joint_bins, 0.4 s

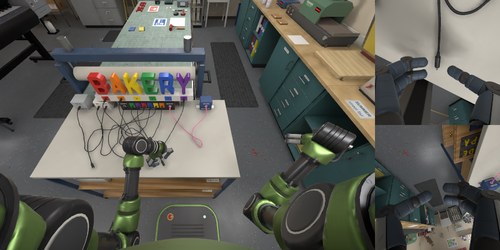R joints 43 7 134 -11 -104 -120, 423 -486 175, 49 11 -86, 11 98 19, 18, tips 0 -18 130, 12 17 130, -12 17 130. L joints -4 -13 130 34 -94 135, 381 136 36, -5 -2 -100, 51 -86 -1, 32, tips 0 25 130, 12 -24 131, -12 -24 130. Torso joints 585. Base. Head 0 55. Camera 104 -1 760, 57 0 -82, 0 -100 0

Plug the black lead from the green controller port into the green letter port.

128 128 128 128 128 128 36 128 128 128 128 128 128 128 128 128 128 127 128 128 129 128 64 128 128 128 128 128 128 128 128 128 128 128 128 128 128 128
